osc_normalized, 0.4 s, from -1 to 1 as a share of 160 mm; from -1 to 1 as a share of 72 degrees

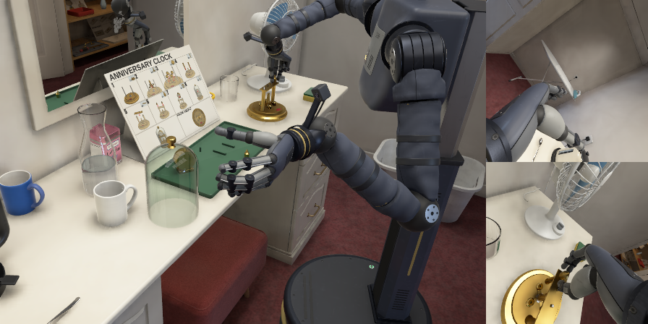R 376 -511 137, 0 -1 -100, -38 -92 1, 23, tips 15 28 124, 24 66 125, 7 66 125, -10 40 64, -22 40 57. L 448 562 389, 97 20 12, 19 -98 10, 96, tips 15 12 123, 21 -106 124, 4 -106 125, -13 -107 122, -28 -104 102. Camera 373 1229 762, 5 -86 -51, -99 -9 5

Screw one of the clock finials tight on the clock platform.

[-0.006, -0.001, -0.002, 0.002, -0.001, 0.584, 0.51, 0.000, 0.000, 0.000, 0.000, 0.000, 0.000, 0.000, 0.000, 0.000, 0.000, -0.001, 0.006, -0.002, 0.000, 0.010, 0.001, 0.000, 0.000, 0.000, 0.000, 0.000, -1.00, 0.000, 0.000, 0.000, 0.000, 0.000, 0.000, 0.000, 0.000, 0.000, 0.000, 0.000, 0.000, 0.000, 0.000, 0.000]
